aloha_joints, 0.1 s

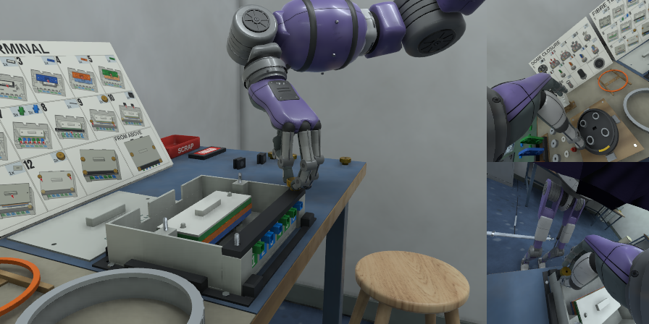R joints 51 41 -54 94 89 -95 -100, 337 -157 71, 0 0 -100, -79 62 0, 18, tips 15 31 124, 24 64 126, 6 63 125, -10 40 66. L joints 64 91 -57 125 62 -55 43, 412 353 255, 0 0 -100, -100 0 0, 96, tips 15 12 123, 21 -106 124, 4 -106 125, -13 -107 122. Torso joints 510. Base. Camera 156 400 245, 41 -88 -25, -91 -42 -1
[1.122, 1.587, -0.995, 2.180, 1.078, -0.955, 0.758, 1.00, 0.015, 0.012, 0.123, 0.021, -0.106, 0.124, 0.004, -0.106, 0.125, -0.013, -0.107, 0.122, 0.893, 0.713, -0.936, 1.634, 1.550, -1.664, -1.747, 0.19, 0.015, 0.031, 0.124, 0.024, 0.064, 0.126, 0.006, 0.063, 0.125, -0.010, 0.040, 0.066, 0.510, 0.000, 0.000, 0.000]

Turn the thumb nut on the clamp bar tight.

[1.122, 1.587, -0.995, 2.181, 1.079, -0.954, 0.758, 1.00, 0.015, 0.012, 0.123, 0.021, -0.106, 0.124, 0.004, -0.106, 0.125, -0.013, -0.107, 0.122, 0.917, 0.690, -0.959, 1.612, 1.542, -1.709, -1.800, 0.03, 0.015, 0.034, 0.124, 0.024, 0.063, 0.125, 0.006, 0.063, 0.124, -0.010, 0.040, 0.066, 0.510, 0.000, 0.000, 0.000]
